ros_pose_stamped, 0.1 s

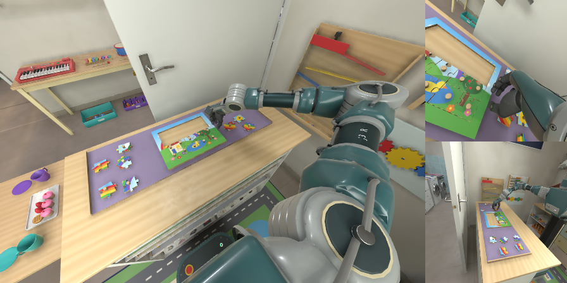R 524 -317 58, -3 1 -100, 100 -3 -3, 20, tips 15 29 124, 24 65 126, 6 64 125, -9 40 66, -21 39 59. Base. Camera 117 -45 539, 53 -32 -78, -53 -85 0
pose: {position: {x: 0.5239, y: -0.3172, z: 0.0577}, orientation: {x: -0.716, y: -0.698, z: 0.005, w: 0.014}}
gripper: {position: 0.0199}
thumb: {thumb_x: 0.0146, thumb_y: 0.0293, thumb_z: 0.1240}
index: {index_x: 0.0239, index_y: 0.0646, index_z: 0.1257}
middle: {middle_x: 0.0062, middle_y: 0.0638, middle_z: 0.1253}
ring: {ring_x: -0.0094, ring_y: 0.0402, ring_z: 0.0660}
little: {little_x: -0.0210, little_y: 0.0390, little_z: 0.0593}
base: {forward: 0.0000, left: 0.0000, turn_left: 0.000}

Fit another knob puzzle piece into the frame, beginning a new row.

pose: {position: {x: 0.5210, y: -0.3425, z: 0.0582}, orientation: {x: -0.626, y: -0.780, z: 0.002, w: 0.012}}
gripper: {position: 0.0207}
thumb: {thumb_x: 0.0146, thumb_y: 0.0292, thumb_z: 0.1240}
index: {index_x: 0.0239, index_y: 0.0647, index_z: 0.1257}
middle: {middle_x: 0.0062, middle_y: 0.0639, middle_z: 0.1253}
ring: {ring_x: -0.0095, ring_y: 0.0403, ring_z: 0.0661}
little: {little_x: -0.0208, little_y: 0.0389, little_z: 0.0592}
